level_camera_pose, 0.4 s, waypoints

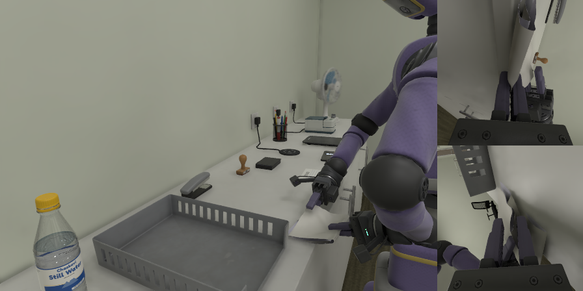R 234 359 700, -62 38 -69, 22 93 31, 16. L 266 375 619, -65 38 66, -26 -93 27, 2. Camera 387, -1 24 97, 100 4 0
R558590425438538431522593531016 L567594405435538566474407527002

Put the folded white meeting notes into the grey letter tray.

R564584431436551442522584550016 L567594405435538566474407527000
